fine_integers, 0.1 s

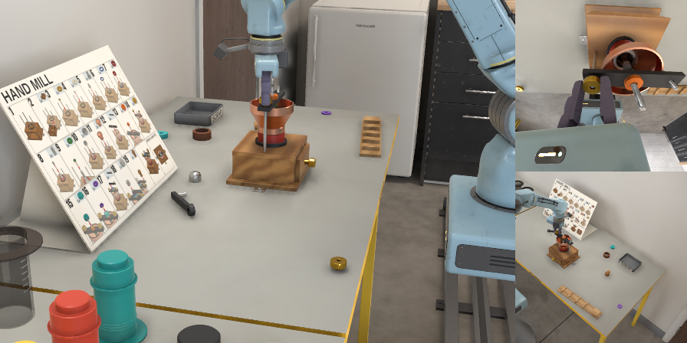R 564 44 947, 0 0 -100, 26 -96 0, 24. Base. Camera 230 1432 1312, 23 -91 -35, -97 -25 2
56370,4448,94679,-31123,-4165,53,2412,0,0,0

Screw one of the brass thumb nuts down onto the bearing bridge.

56066,4351,94779,-31461,756,-21,1665,0,-20,1
